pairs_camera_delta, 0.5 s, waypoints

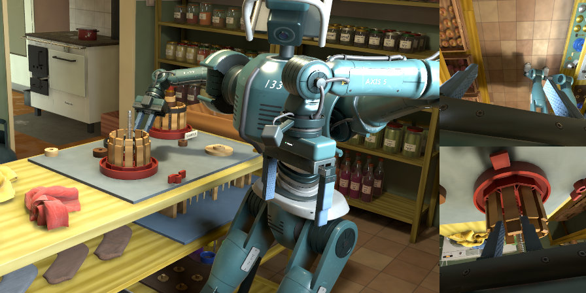R -269 -56 1875, -29 88 -38, 93 16 -33, 29. L 120 94 893, -6 95 29, -61 -27 75, 110. Base. Camera 1446, 6 -95 -29

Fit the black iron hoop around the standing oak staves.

R: position x=+2 y=-29 z=+38 rotation rx=+7.0 ry=+3.0 rz=-3.2 grip=-9 | L: position x=+0 y=+0 z=+0 | base forward=+0 left=+0 turn_left=+0.0
